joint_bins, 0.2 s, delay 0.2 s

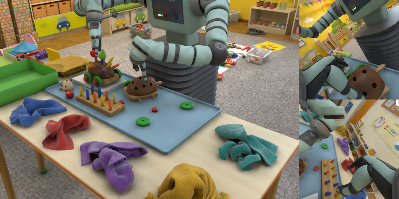R joints 84 36 -53 93 88 -88 56, 568 11 217, -1 0 -100, 77 64 -1, 36, tips 13 6 104, 13 72 105, 5 37 62. L joints 58 43 -38 90 144 -113 -22, 443 118 111, -25 -3 -97, 38 92 -13, 59, tips 13 9 103, 12 -88 104, 5 -37 63. Torso joints 192. Base. Camera 1280 909 609, -66 -58 -47, -66 75 -1

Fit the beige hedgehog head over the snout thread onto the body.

128 128 128 128 128 128 128 113 128 128 128 128 128 128 128 128 128 123 124 128 126 121 130 123 186 128 128 128 128 128 128 128 128 128 128 128 128 128
